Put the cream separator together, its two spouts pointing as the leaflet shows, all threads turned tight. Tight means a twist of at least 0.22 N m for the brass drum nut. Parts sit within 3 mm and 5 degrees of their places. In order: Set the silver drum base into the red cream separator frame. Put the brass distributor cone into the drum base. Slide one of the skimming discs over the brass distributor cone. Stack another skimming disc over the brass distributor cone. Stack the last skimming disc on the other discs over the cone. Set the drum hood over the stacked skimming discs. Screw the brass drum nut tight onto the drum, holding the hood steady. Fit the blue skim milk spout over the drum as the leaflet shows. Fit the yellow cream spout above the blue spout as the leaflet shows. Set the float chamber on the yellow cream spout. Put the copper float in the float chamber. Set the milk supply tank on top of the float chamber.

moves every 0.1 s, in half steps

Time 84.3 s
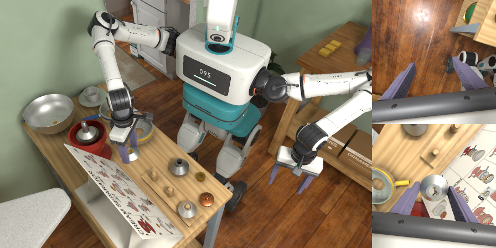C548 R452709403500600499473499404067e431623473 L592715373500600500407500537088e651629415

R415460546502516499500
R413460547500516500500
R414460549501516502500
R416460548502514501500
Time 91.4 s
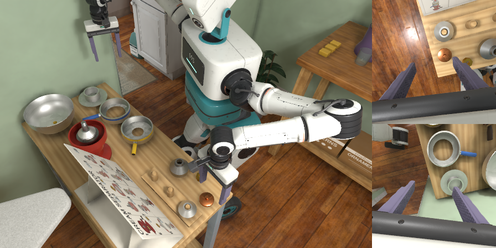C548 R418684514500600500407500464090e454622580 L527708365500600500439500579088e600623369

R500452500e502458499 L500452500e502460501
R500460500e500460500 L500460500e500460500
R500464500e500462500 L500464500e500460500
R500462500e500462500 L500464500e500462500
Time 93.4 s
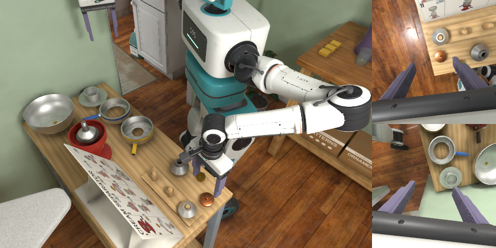C548 R418659514500600500407500464090e454597580 L520699364501600500436500577088e592606360

L460584499501494502500
L460584499499494502500
L462584498498494501500
L464582498500494500500
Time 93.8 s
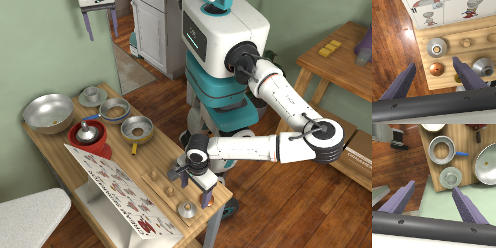C548 R418659514500600500407500464090e454597580 L512719364500600501433500574088e582624351

L468578498
L479562500498496501500
L489540499
L496518499
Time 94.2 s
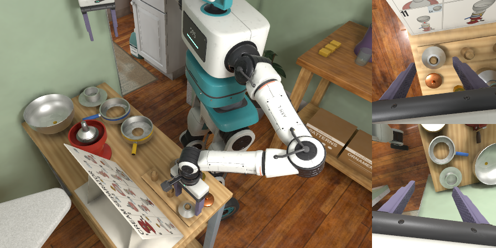C548 R418659514500600500407500464090e454597580 L508731364501600500431500572088e577638350

hold
hold
hold
L500500500
L500508500
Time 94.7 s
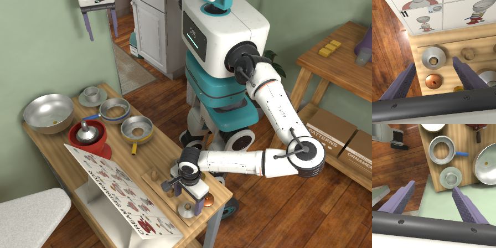C548 R418659514500600500407500464090e454597580 L508731364500600500431500572088e577638350

L499520498
L499532498
L500542500
L501538502
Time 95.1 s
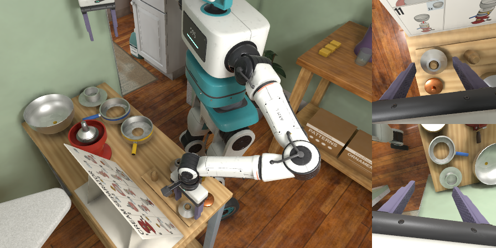C548 R418659514500600500407500464090e454597580 L508739364501600500431500572088e576642350

L500526500
L500514500
L500506500
hold
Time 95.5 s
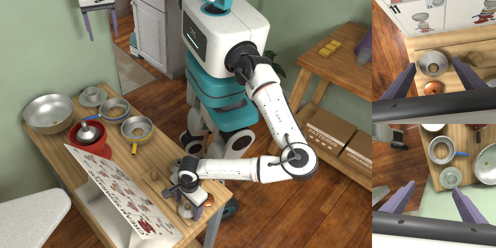C548 R418659514500600500407500464090e454597580 L507742363500600500431500572088e575644350

hold
L502500499500500500460
L502500499500500500460
L500500500500500500460
hold
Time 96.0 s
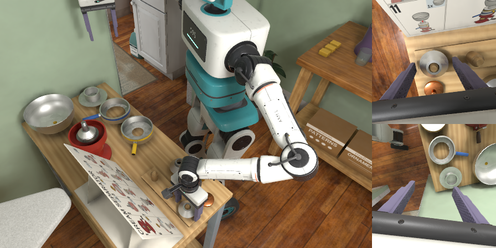C548 R418659514500600500407500464090e454597580 L508742363500600500431500572076e575644350

hold
L500500500500500500460
L500500500500500500490
L500500500500500500490
L500500500500500500490
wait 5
L500474500
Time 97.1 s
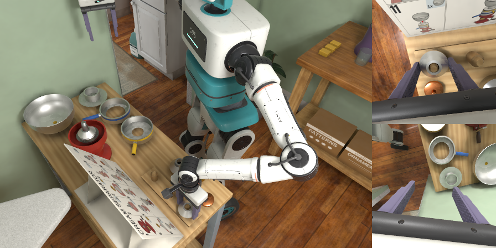C548 R418659514500600500407500464090e454597580 L508741364500600500431500572067e575644350

L497448503
L488436508
L477434515
L458442526502498499500
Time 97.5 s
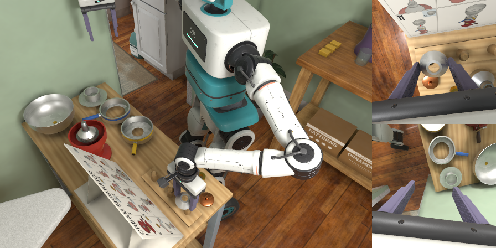C548 R418659514500600500407500464090e454597580 L504727366500600500431500572067e575640350

L438452540
L424460548500496500500
L417466552
L413468553500498500500
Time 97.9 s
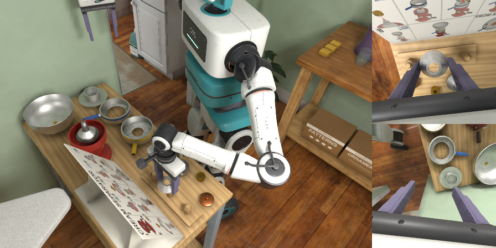C548 R418659514500600500407500464090e454597580 L487718377500600500429500571067e560656351

L416468555500498500500
L416468555500496500500e393520519
L416468555e396490514
L416468555501498502500e400470513
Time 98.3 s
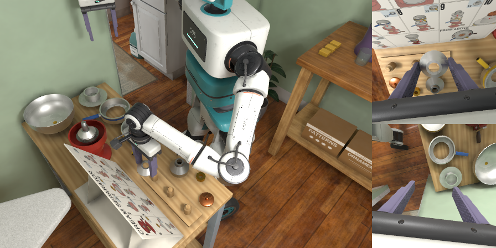C548 R418659514500600500407500464090e454597580 L468711389501600500428501569067e535661355

L416468555501496502500e405456516
L416468555501496502500e408456526
L416468555e414458532
L415468553501498502500e414462543
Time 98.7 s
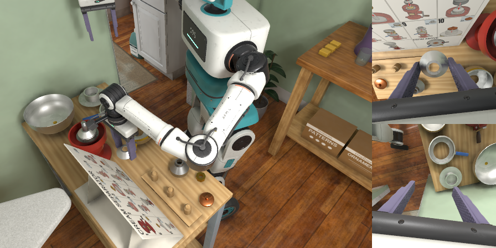C548 R418659514500600500407500464090e454597580 L449704401501600500426501567067e514651361

L415466553501496502500
L416466555501496502500e422460557
L416468555e430458561
L415468553499498502500
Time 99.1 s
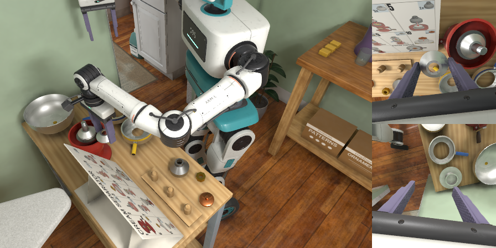C548 R418659514500600500407500464090e454597580 L430696413501600500424501565067e496643375

L416470555501496502500
L416476555
L421484551499498504500
L438496538499498502500
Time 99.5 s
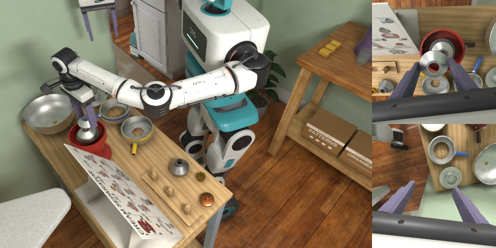C548 R418659514500600500407500464090e454597580 L412691425501600500423501563067e482635395

L456508527
L477510513
hold
L499502498501500502500
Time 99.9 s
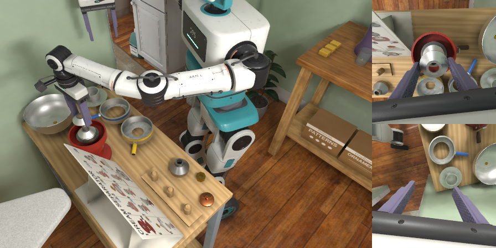C548 R418659514500600500407500464090e454597580 L408693427500600500422500563067e479633405

hold
hold
L502516499
L502532499
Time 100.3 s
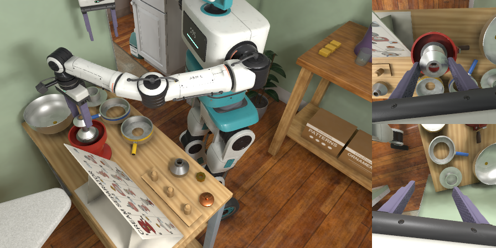C548 R418659514500600500407500464090e454597580 L408695427500600500422500563067e479634404

L500542500
L500546500
L500548500
L500546500
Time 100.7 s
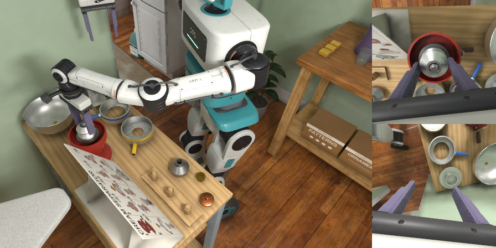C548 R418659514500600500407500464090e454597580 L408704427500600500422500563067e480639404

L501534502
L500524500
L500512500
hold
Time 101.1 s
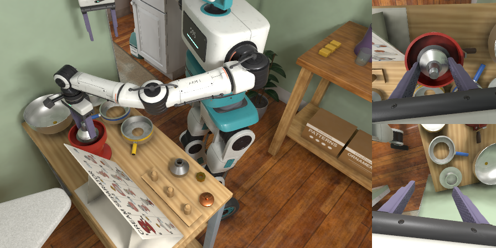C548 R418659514500600500407500464090e454597580 L408710427500600500422500563067e480642405

hold
hold
L500500500500498500517
hold
hold
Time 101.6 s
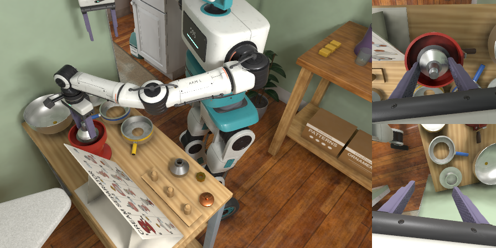C548 R418659514500600500407500464090e454597580 L408710427500600500422500562067e480642405

hold
hold
hold
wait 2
L504476499
